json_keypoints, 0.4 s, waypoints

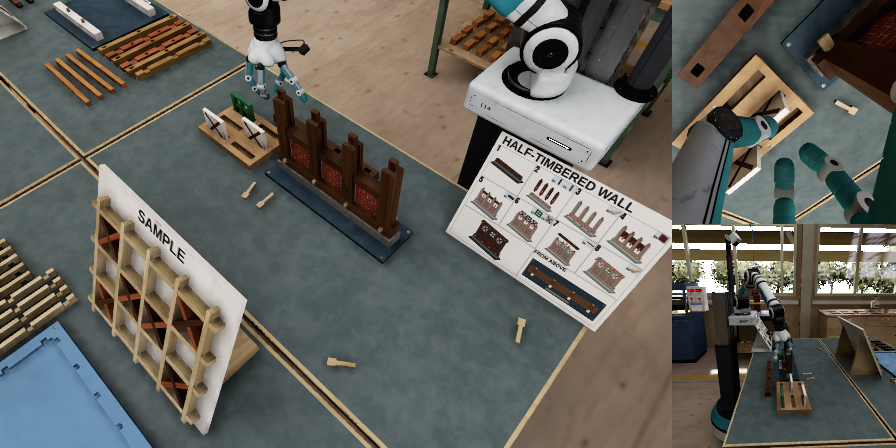R 387 -578 218, 15 6 -99, 98 -13 14, 28, tips 0 -22 147, 112 -36 129, 13 18 147, -13 18 147, -113 -37 129. Base. Camera 1018 267 1007, -43 -41 -81, -68 73 -1
{"arm": {"points": [368.6, -585.7, 336.5, 363.0, -575.1, 214.7, 410.1, -581.4, 221.4], "thumb": [0.0, -22.1, 146.8], "index": [112.2, -36.5, 129.2], "middle": [12.7, 17.8, 146.8], "ring": [-12.6, 18.0, 146.5], "little": [-112.8, -36.6, 129.1]}, "base": [0.0, 0.0, 0.000]}

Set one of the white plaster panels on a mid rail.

{"arm": {"points": [427.1, -629.5, 231.0, 403.2, -629.7, 111.0, 451.3, -630.3, 111.1], "thumb": [0.0, -22.0, 147.0], "index": [112.5, -36.5, 129.0], "middle": [12.8, 18.2, 147.0], "ring": [-13.3, 18.2, 147.2], "little": [-113.0, -36.6, 129.0]}, "base": [-0.1, 0.1, 0.000]}
